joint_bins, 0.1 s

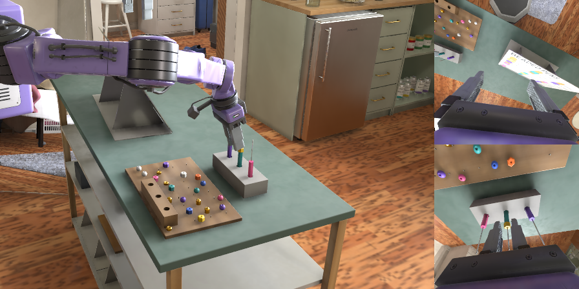R joints 102 58 60 92 -80 -68 70, 616 -352 120, 28 -7 -96, 22 97 0, 22. L joints 148 -1 36 73 9 -95 63, 563 43 402, 0 0 -100, 0 100 0, 94. Torso joints 802. Base. Camera -214 -1242 721, 58 68 -45, 77 -64 4

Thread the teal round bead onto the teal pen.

126 134 128 134 135 121 120 61 127 128 128 127 128 127 128 255 128 128 128 128
